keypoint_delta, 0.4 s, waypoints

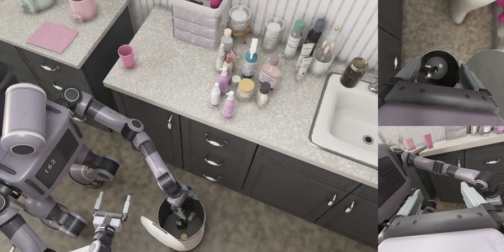R -298 1269 398, 11 22 97, 99 4 -12, 94. L -25 1538 440, 42 87 -26, -52 0 -85, 94. Camera 2074, -1 87 49, 100 1 0

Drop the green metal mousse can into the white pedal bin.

R500500500 L504481497
